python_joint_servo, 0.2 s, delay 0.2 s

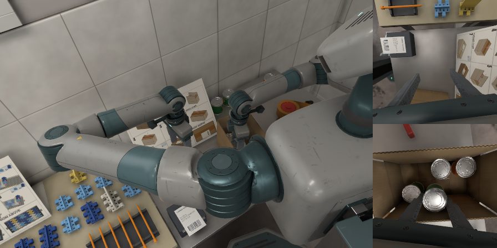R joints 66 14 -96 109 64 -86 16, 446 28 137, 0 0 -100, -99 15 1, 64. L joints 79 57 -96 131 75 -83 6, 449 266 242, 0 0 -100, 94 35 0, 88. Torso joints 871. Base. Camera -156 338 1077, 64 -11 -76, -29 -95 -10
right.servo_j([1.153, 0.244, -1.679, 1.906, 1.118, -1.509, 0.282])
right.gripper.move(0.064)
left.servo_j([1.380, 0.986, -1.670, 2.281, 1.314, -1.446, 0.098])
left.gripper.move(0.088)
torso.move(0.871)
base.move(0.000, 0.000, 0.000)

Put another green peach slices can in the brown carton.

right.servo_j([1.077, 0.234, -1.725, 1.805, 1.034, -1.433, 0.229])
right.gripper.move(0.054)
